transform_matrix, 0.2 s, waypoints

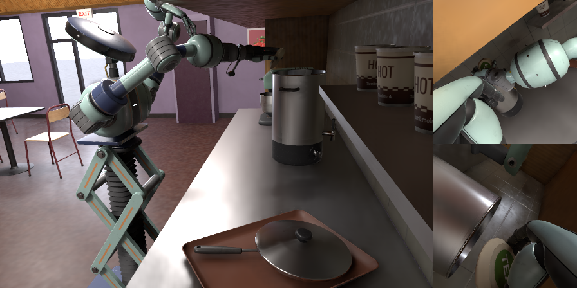R 695 153 1361, 98 -20 -7, 20 98 0, 84, tips 15 -7 124, 20 93 125, 4 90 125, -12 85 122. L 302 100 1458, 0 0 -100, -100 0 0, 96, tips 15 12 123, 21 -106 124, 4 -106 125, -13 -107 122. Camera 718 -1185 1431, -20 93 -31, 98 20 -5
right matrix: -0.067 0.200 0.978 0.695 0.012 0.980 -0.199 0.153 -0.998 -0.002 -0.068 1.361; gripper: 0.084; thumb: 0.015 -0.007 0.124; index: 0.020 0.093 0.125; middle: 0.004 0.090 0.125; ring: -0.012 0.085 0.122
left matrix: 0.003 -1.000 0.000 0.302 -1.000 -0.003 0.003 0.100 -0.003 0.000 -1.000 1.458; gripper: 0.096; thumb: 0.015 0.012 0.123; index: 0.021 -0.106 0.124; middle: 0.004 -0.106 0.125; ring: -0.013 -0.107 0.122

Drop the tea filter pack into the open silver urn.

right matrix: -0.130 0.231 0.964 0.745 0.046 0.973 -0.227 0.196 -0.990 0.015 -0.138 1.359; gripper: 0.069; thumb: 0.015 -0.001 0.125; index: 0.020 0.089 0.126; middle: 0.004 0.089 0.125; ring: -0.012 0.087 0.122
left matrix: 0.002 -1.000 0.001 0.302 -1.000 -0.002 0.002 0.099 -0.002 -0.001 -1.000 1.458
